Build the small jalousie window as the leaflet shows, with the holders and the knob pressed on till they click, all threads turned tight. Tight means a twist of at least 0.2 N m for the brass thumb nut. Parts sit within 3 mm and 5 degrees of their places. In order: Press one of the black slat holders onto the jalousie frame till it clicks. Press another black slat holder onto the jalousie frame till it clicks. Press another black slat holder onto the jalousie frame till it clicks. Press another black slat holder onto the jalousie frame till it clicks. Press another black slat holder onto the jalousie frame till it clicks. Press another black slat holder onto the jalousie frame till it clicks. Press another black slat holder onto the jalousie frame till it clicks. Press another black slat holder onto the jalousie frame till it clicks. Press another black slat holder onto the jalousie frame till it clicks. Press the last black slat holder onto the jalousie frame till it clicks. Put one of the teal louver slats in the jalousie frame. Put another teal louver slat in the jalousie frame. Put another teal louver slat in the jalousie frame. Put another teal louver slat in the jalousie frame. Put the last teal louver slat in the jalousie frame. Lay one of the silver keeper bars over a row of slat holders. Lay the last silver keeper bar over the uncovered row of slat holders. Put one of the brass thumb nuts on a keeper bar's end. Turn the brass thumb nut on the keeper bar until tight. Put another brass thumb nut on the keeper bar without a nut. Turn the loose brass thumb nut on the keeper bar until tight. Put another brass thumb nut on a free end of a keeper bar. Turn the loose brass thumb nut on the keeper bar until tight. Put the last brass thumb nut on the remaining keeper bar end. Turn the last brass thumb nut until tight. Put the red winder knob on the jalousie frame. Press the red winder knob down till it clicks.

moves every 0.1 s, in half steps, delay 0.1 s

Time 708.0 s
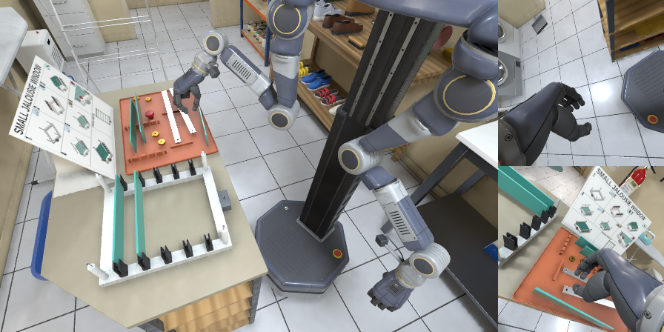C549 R451634440500600498404499473015t515532624i523562625m506562625r490540566l479539559e528628423 L605708309531591528567458560038t515480624i521427625m504426625r488426622l472424610e577622370

R523534586
R513552544
R506548514
R502522502
R502504500
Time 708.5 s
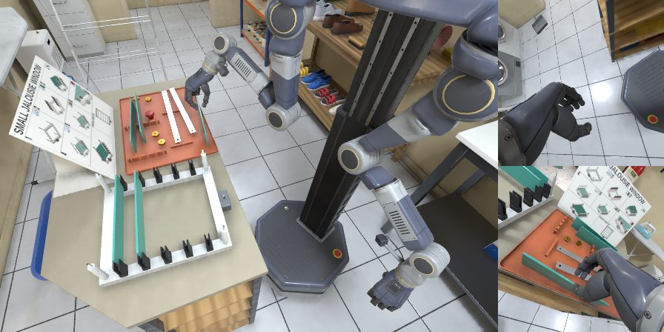C549 R454644452500600498404500473015t515532624i523562625m506562625r490540566l479539559e530628421 L605708309531591528567458560038t515480624i521427625m504426625r488426622l472424610e577622370

hold
hold
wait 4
R500500498
hold
hold
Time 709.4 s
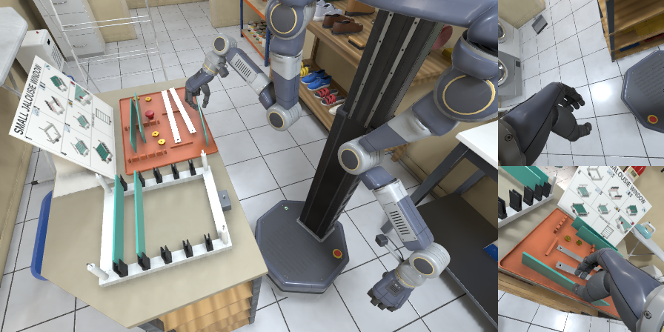C549 R454644452500600499404500473015t515532624i523562625m506562625r490540566l479539559e530628421 L605708309531591528567458560038t515480624i521427625m504426625r488426622l472424610e577622370

hold
R498524502
R496548502500502500500
R498554500
R500544500
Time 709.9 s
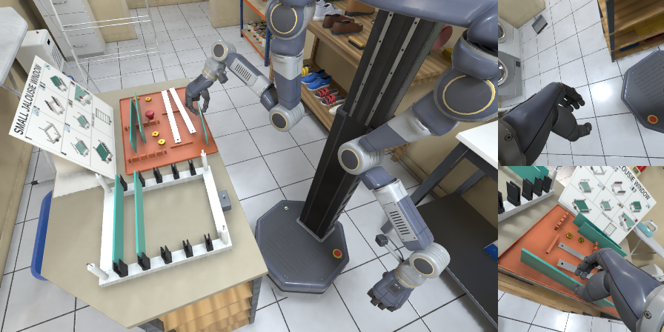C549 R453652452501600499404500473015t515532624i523562625m506562625r490540566l479539559e533628420 L605708309531591528567458560038t515480624i521427625m504426625r488426622l472424610e577622370

R502524500
hold
R502500502
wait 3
Rt500505500i500495500m500496500
hold
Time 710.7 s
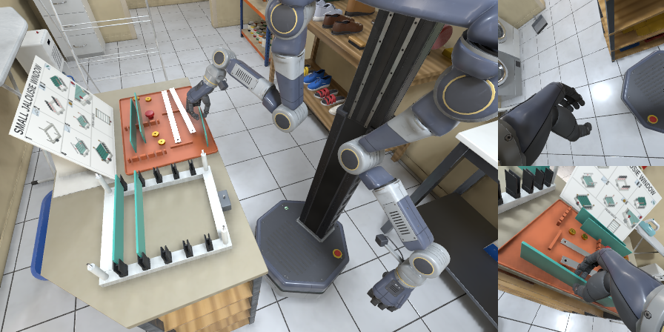C549 R453655452501600499404500473014t515532624i523561625m506561625r490540566l479539559e534628419 L605708309531591528567458560038t515480624i521427625m504426625r488426622l472424610e577622370

Ri500495500m500495500
Rt500504500i500495500m500495500
Rt500504500i500495500m500495500
Rt500504500i500495500m500495500
Rt500503499i500498499m500499499
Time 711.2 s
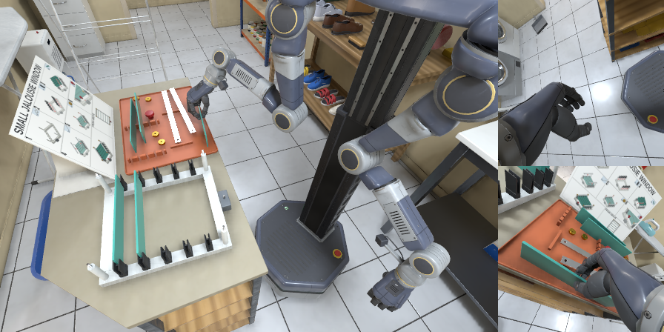C549 R453655452500600499404500473002t515537625i524554626m506554626r490540566l479539559e534628419 L605708309531591528567458560038t515480624i521427625m504426625r488426622l472424610e577622370

Rt501509497i499496498m500497498r500500499l500500499
Rt502515494i499494497m500495497r500500497l501500497
Rt502516494i498493497m500494497
Rt502516494i498491497m499493496r500500497
Rr500500497l501500497
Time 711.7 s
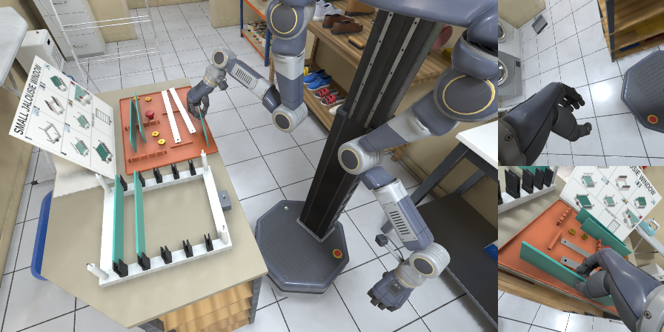C549 R453655452501600499404500473000t515539624i524554625m507554625r490540563l479539557e534628419 L605708309531591528567458560038t515480624i521427625m504426625r488426622l472424610e577622370

hold
Rr500500497
Rm500493497r500500497l500500498
Rl501499502
hold
hold
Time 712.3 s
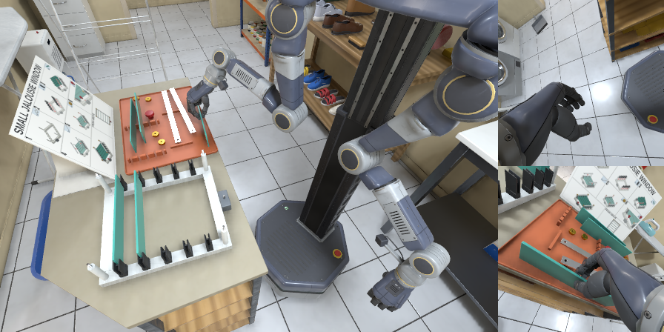C549 R453655452501600499404500473000t515539624i524554626m506554625r491540559l480538554e534628419 L605708309531591528567458560038t515480624i521427625m504426625r488426622l472424610e577622370

Rl501499502
hold
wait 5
R502468500
R502436500
R500414498
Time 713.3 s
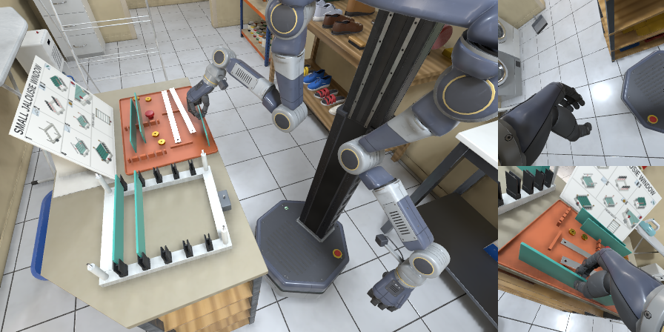C549 R453651452500600499404500473000t515539624i524553626m506554625r491540559l480537557e532628420 L605708309531591528567458560038t515480624i521427625m504426625r488426622l472424610e577622370

R500406490
R495416460
R491434426500498500500
R488460398
R486482382502500500500
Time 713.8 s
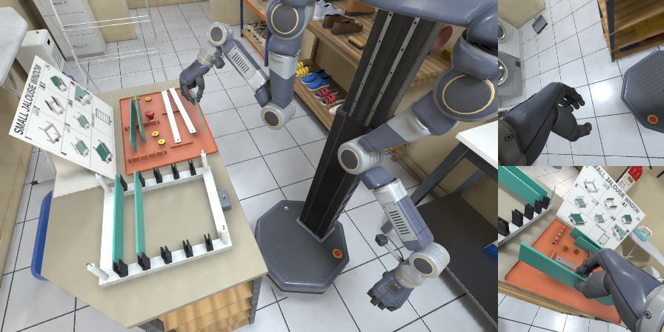C549 R451630441500600499404500473000t515539624i524553626m506554625r491540559l480537557e526628423 L605708309532591528567458560038t515480624i521427625m504426625r488426622l472424610e577622370

R484494376
R484494376502498502500
R484492378
R484492378
R484494376500500500500
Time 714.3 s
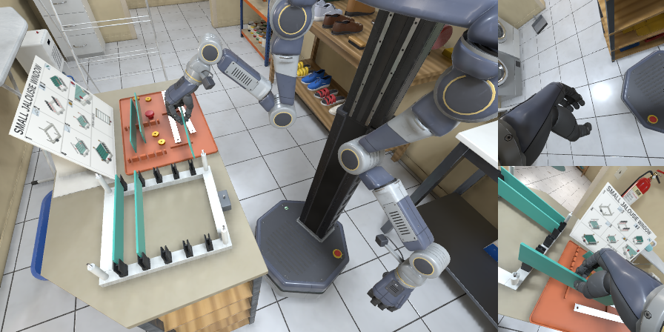C549 R446628407500600501404500472000t515539624i524553626m506554625r491540559l480537557e525628425 L605708309531591528567458560038t515480624i521427625m504426625r488426622l472424610e577622370

R484494376502498502500e434498499
R484492378e424492491
R484492380
R484492376500500500500
R484492378502498500500
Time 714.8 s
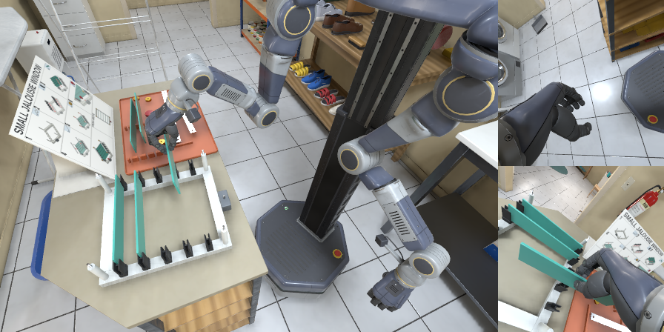C549 R441627373499600503404500471000t515539624i524553626m506554625r491540559l480537557e504625421 L605708309532591528567458560038t515480624i521427625m504426625r488426622l472424610e577622370

R486496382
R488502390500500502500
R493522428
R497538466
R500528492
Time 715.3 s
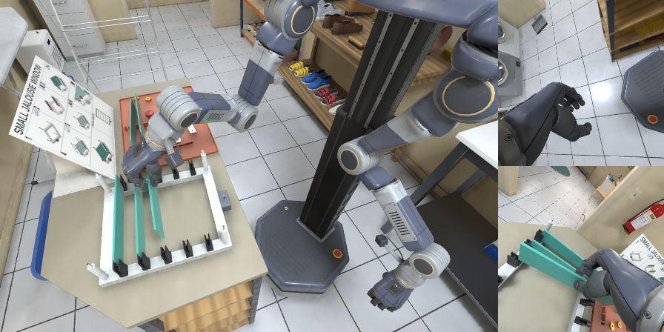C549 R438630346499600505404500471000t515539624i524553626m506554625r491540559l480537557e494620410 L605708309531591529567457560038t515480624i521427625m504426625r488426622l472424610e577622370

hold
R500500504
hold
hold
hold
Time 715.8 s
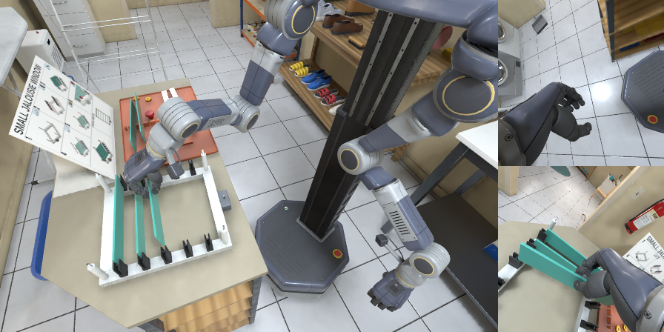C549 R437632345499600504404500471000t515539624i524553626m506554625r491540559l480537557e495621411 L605708309531591528567458560038t515480624i521427625m504426625r488426622l472424610e577622370

hold
hold
R502498504
hold
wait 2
R504506500498502506500
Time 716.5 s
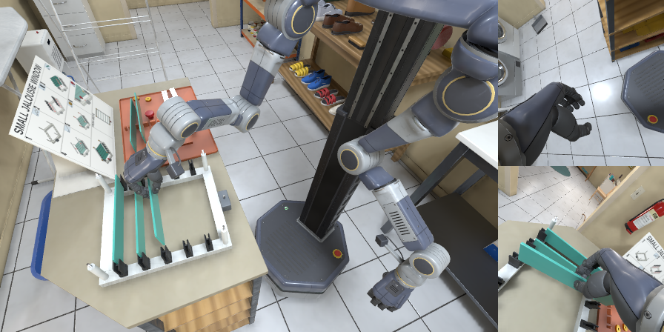C549 R437632346499600504404500471000t515539624i524553626m506554625r491540559l480537557e495621411 L605708309531591528567458560038t515480624i521427625m504426625r488426622l472424610e577622370

R508514500496504512500
R508518500496504510500
R504520500
R502520500
R502516498
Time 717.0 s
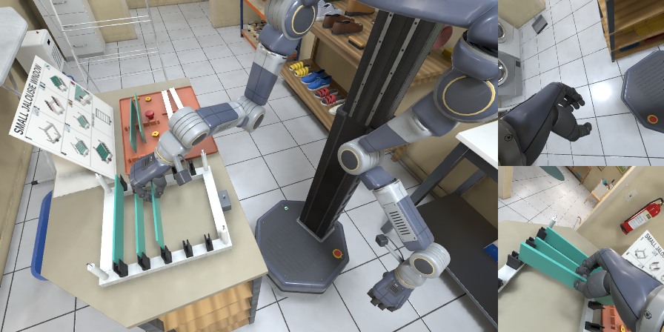C549 R438637345493600502404494473000t515539624i524553626m506554625r491540559l480537557e499623413 L605708309531591528567458560038t515480624i521427625m504426625r488426622l472424610e577622370

R504512498498500500500
R504508498496500498500
R502508502492500498500
R500510504490500498500
hold
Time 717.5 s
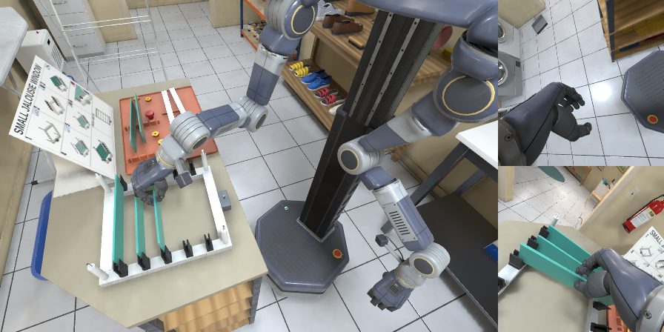C549 R438641345494600497404494473000t515539624i524553626m506554625r491540559l480537557e502624415 L605708309531591528567458560038t515480624i521427625m504426625r488426622l472424610e577622370

R502500502
hold
hold
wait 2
R502500500
R502500498
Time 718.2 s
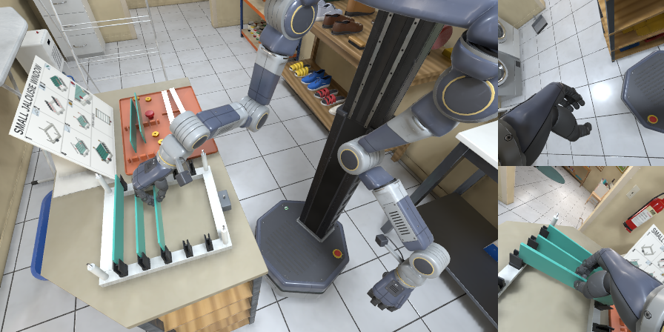C549 R438641345494600497404493473000t515539624i524553626m506554625r491540559l480537557e503625416 L605708309531591528567458560038t515480624i521427625m504426625r488426622l472424610e577622370

hold
hold
R504512500
R502524502
R502528502
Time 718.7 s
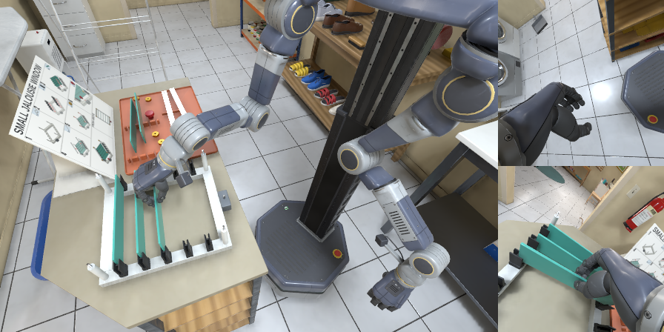C549 R438644345494600497404494473000t515539624i524553626m506554625r491540559l480537557e504625416 L605708309531591528567458560038t515480624i521427625m504426625r488426622l472424610e577622370

R502526502
R502514502
R502504502
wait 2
Rt501508497i499496498m500496498l500499501
Rt500499500i500499500m500499500l500500501
Rt500498500i500502500m500502500l500501500
Rt500497500i500503500m500503500l500501500
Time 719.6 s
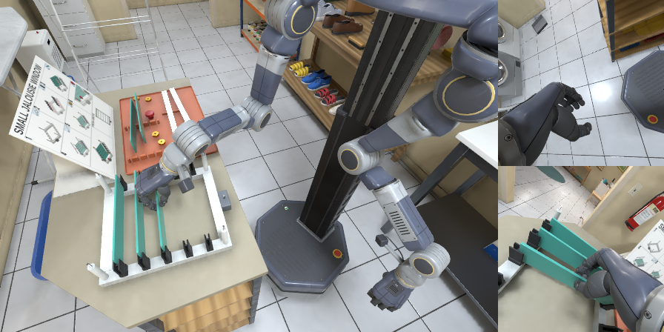C549 R438647345494600497404493473001t515538624i524554626m507555625r491540559l480537557e505625417 L605708309531591528567458560038t515480624i521427625m504426625r488426622l472424610e577622370

Rt500497500i500504500m500504500
Rt500496500i500506500m500505500r500500502
Rt500498500m500503500r500499503l500501501
Rr499501504
Ri500501500r499500504
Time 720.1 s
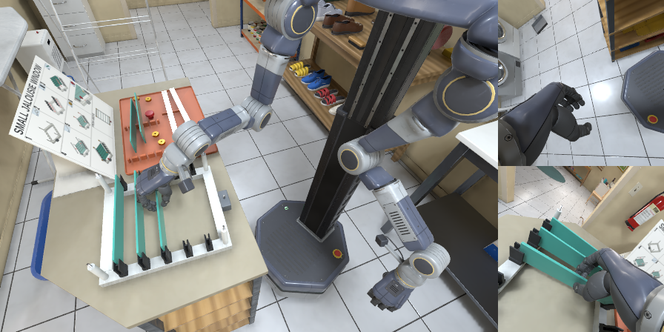C549 R438648345494600497404494473012t514533624i524561626m507560625r491539561l479538557e505625417 L605708309531591528567458560038t515480624i521427625m504426625r488426622l472424610e577622370

Rr500501503l500501501
Rr500500502
Rr500500502l500500501
R502480502r500500502l500500501
R500450504
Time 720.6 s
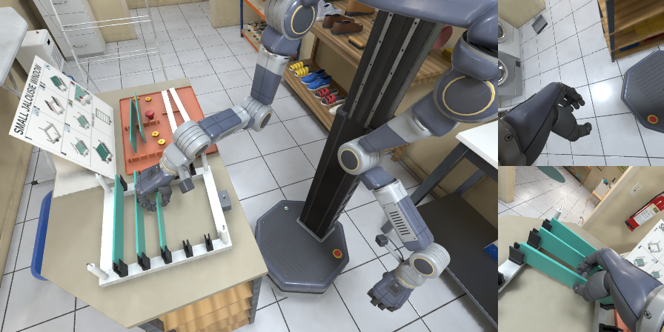C549 R438646345494600497404493473012t515533624i524561626m507560625r490540565l479539559e505625417 L605708309531591528567458560038t515480624i521427625m504426625r488426622l472424610e577622370

R488436524500498498500
R469444560
R453466591500500498500
R444490611502500498500
R438504617502500498500e505504532
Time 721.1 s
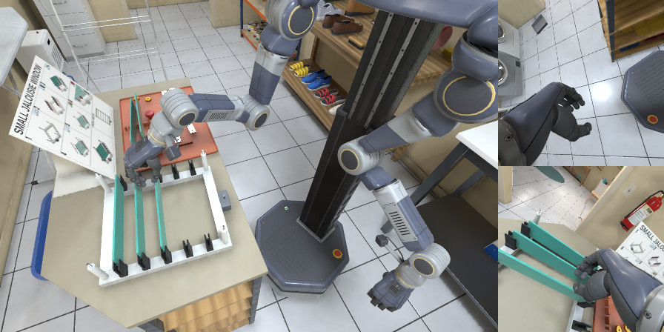C549 R430635360495600497404495473012t515533624i524561626m507560625r490540566l478539559e503625418 L605708309531591529567458560038t515480624i521427625m504426625r488426622l472424610e577622370

R438506619500500498500
R438506617500498498500
R438506617
R438506617502500498500
R440506619
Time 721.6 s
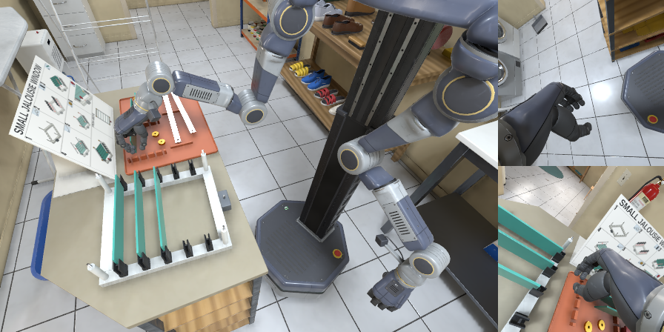C549 R413637392498600497404497472012t515533624i524561626m507560625r490540566l478539559e502625425 L605708309531591528567458560038t515480624i521427625m504426625r488426622l472424610e577622370

R440504617
R440504617500500498500
R440506617502498498500
R440506615e451468541
R452510597500500500500
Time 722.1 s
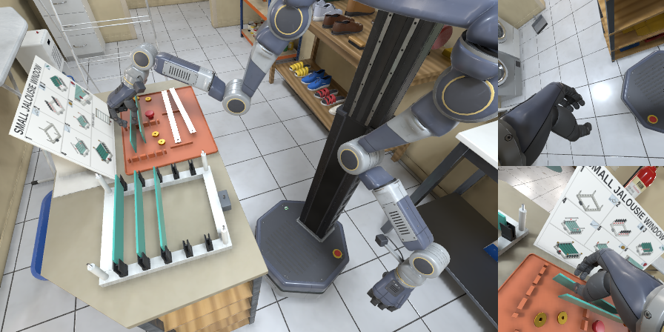C549 R396639424500600498404500471012t515533624i524561626m507560625r490540566l478539559e491620432 L605708309531591528567458560038t515480624i521427625m504426625r488426622l472424610e577622370

R467518567
R485518534502500500500
R496506512
R502500502
hold
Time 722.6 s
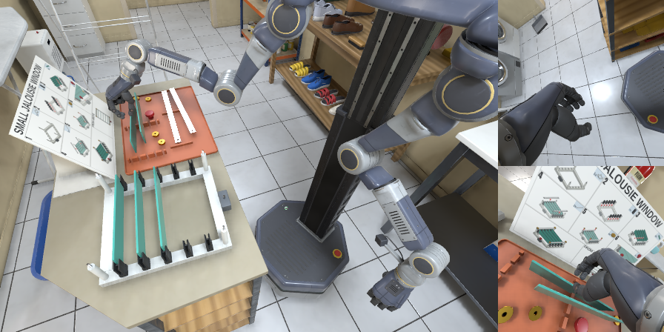C549 R389643437501600498404500471012t515533624i524561626m507560625r490540566l478539559e485615438 L605708309532591528567458560038t515480624i521427625m504426625r488426622l472424610e577622370

hold
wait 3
R502496498
hold
hold
hold
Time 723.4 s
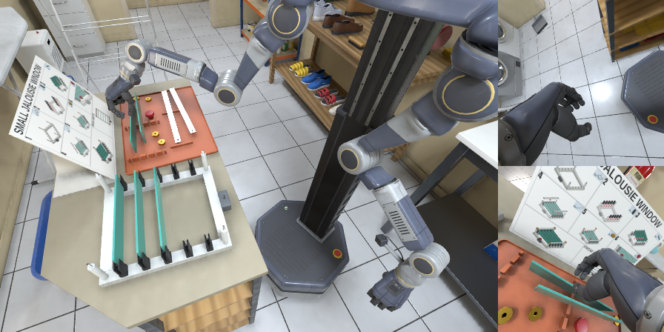C549 R389643437501600499404500471012t515533624i524561626m507560625r490540566l478539559e485615437 L605708309532591528567458560038t515480624i521427625m504426625r488426622l472424610e577622370

R504522500
R506546500500502500500
R506552500
R502542500
R502524500
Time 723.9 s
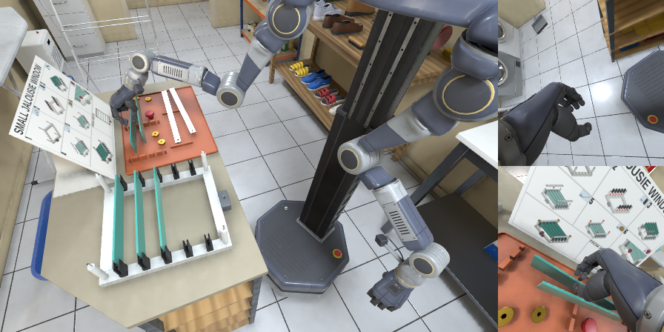C549 R389653437501600499404501472012t515533624i524561626m507560625r490540566l478539559e487617436 L605708309532591528567458560038t515480624i521427625m504426625r488426622l472424610e577622370

hold
hold
hold
Rt500504500i500494500m500495500
hold
Rt500504500i500493499m500495500
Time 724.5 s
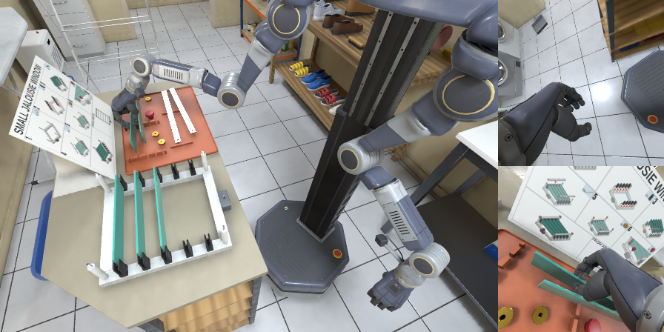C549 R389654437501600499404500472008t515535624i524559626m507558625r490540566l478539559e487617436 L605708309532591528567458560038t515480624i521427625m504426625r488426622l472424610e577622370

Rt500504500i500493499m500495500
Rt500501500i500496500m500497500
Rt501506498i499497499m499498498r500500499
Rt502512496i498496498m499496497r500500497l501501498
Rt502517493i498494496m499494496
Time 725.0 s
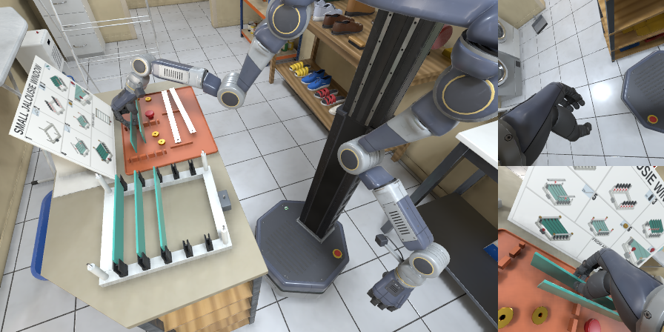C549 R389654437501600499404500472002t515537624i524554626m506554625r490540565l479539559e487617436 L605708309532591528567458560038t515480624i521427625m504426625r488426622l472424610e577622370

Rt502515494i498493497r500500497l501501497
Rt502515495i498492497m500493497r500500497
Rt502514495l500500498
Rr500500497l500500498
Rl500500498
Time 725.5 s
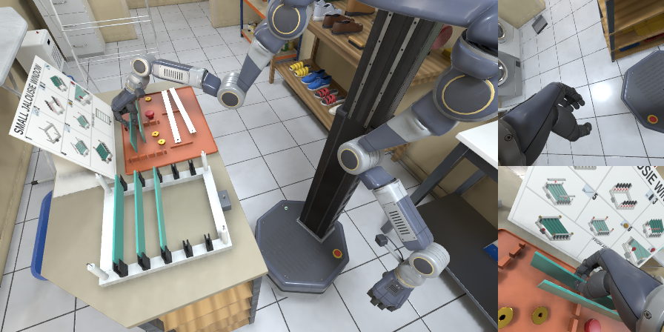C549 R389654437501600499404500472000t515539624i524554625m507554625r490540560l479540555e488617436 L605708309532591528567458560038t515480624i521427625m504426625r488426622l472424610e577622370

Rl501499501
Rl501499501
hold
Rl501499501
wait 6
R504464500
R506432496
R516414480
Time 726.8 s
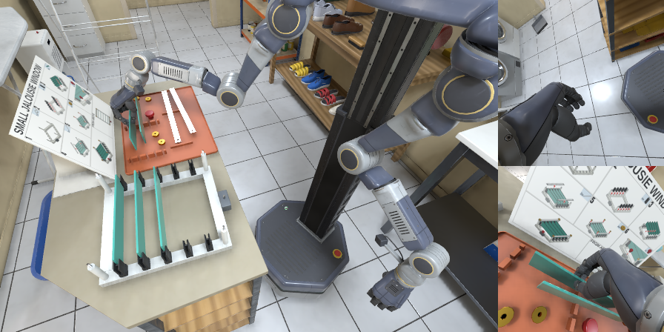C549 R389649437501600499404500472000t515539624i524553625m507554625r491540560l480538556e487617436 L605708309532591528567458560038t515480624i521427625m504426625r488426622l472424610e577622370

R531416458
R551434427
R568458403502498500500
R576472393
R576474391502500500500
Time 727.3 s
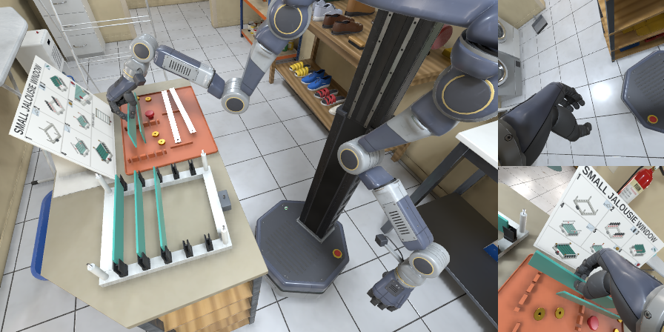C549 R403632416500600499404500471000t515539624i524553625m507554625r491540560l480538556e493621431 L605708309532591528567458560038t515480624i521427625m504426625r488426622l472424610e577622370

R574474391502500500500
R574476393502498500500
R574476393e516508484
R576476393502500500500
R574474395502500500500
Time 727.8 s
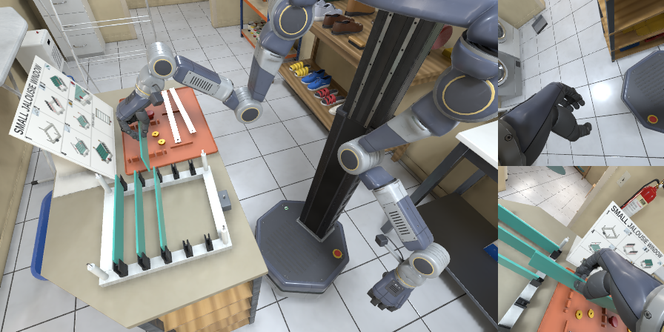C549 R421626389499600501404500471000t515539624i524553625m507554625r491540560l480538556e499624425 L605708309532591528567458560038t515480624i521427625m504426625r488426622l472424610e577622370

R574474393502498500500
R574474393
R574476393502498500500
R574478395
R572484399
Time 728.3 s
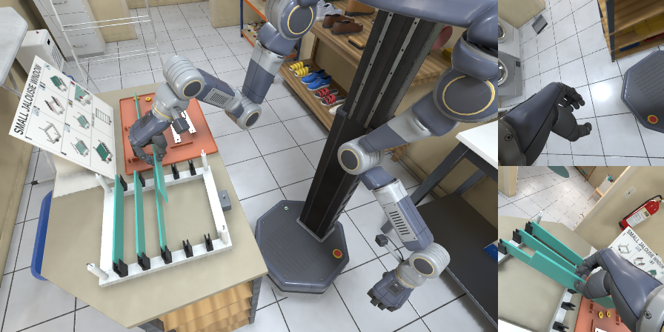C549 R443619357499600503405500470000t515539624i524553625m507554625r491540560l480538556e495621414 L605708309532591528567458560038t515480624i521427625m504426625r488426622l472424610e577622370

R559512417502500500500
R543544441e510502488
R524560470
R508558492
R502536502
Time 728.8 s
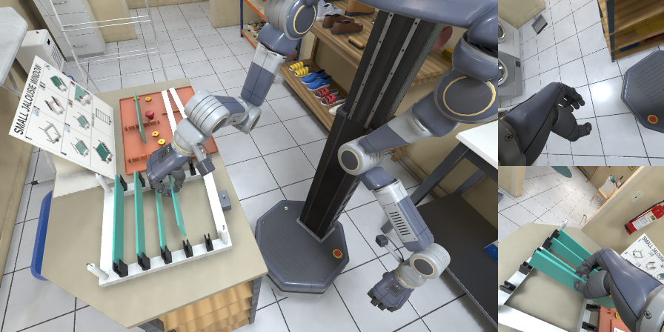C549 R453628343499600505405500470000t515539624i524553625m507554625r491540560l480538556e496621410 L605708309531591529568458560038t515480624i521427625m504426625r488426622l472424610e577622370

hold
hold
hold
hold
hold
